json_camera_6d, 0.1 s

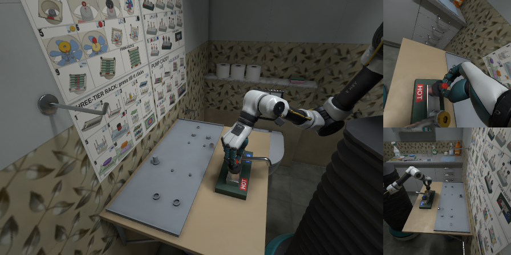R 159 119 708, 3 84 55, -77 37 -52, 12, tips 15 33 124, 23 60 125, 7 58 126, -10 43 56, -22 42 51. Base. Camera 638, -3 -84 -55
{"arm": {"position": [0.159, 0.119, 0.708], "rotation": [0.642, 0.402, -0.653, -0.766, 0.373, -0.524], "gripper": 0.012, "thumb": [0.015, 0.033, 0.124], "index": [0.023, 0.060, 0.125], "middle": [0.007, 0.058, 0.126], "ring": [-0.010, 0.043, 0.056], "little": [-0.022, 0.042, 0.051]}, "base": [0.000, 0.000, 0.000]}

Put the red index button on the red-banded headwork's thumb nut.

{"arm": {"position": [0.160, 0.120, 0.710], "rotation": [0.642, 0.402, -0.653, -0.766, 0.372, -0.524], "gripper": 0.000, "thumb": [0.015, 0.042, 0.122], "index": [0.022, 0.054, 0.123], "middle": [0.007, 0.055, 0.124], "ring": [-0.010, 0.042, 0.057], "little": [-0.022, 0.042, 0.051]}, "base": [0.000, 0.000, 0.000]}
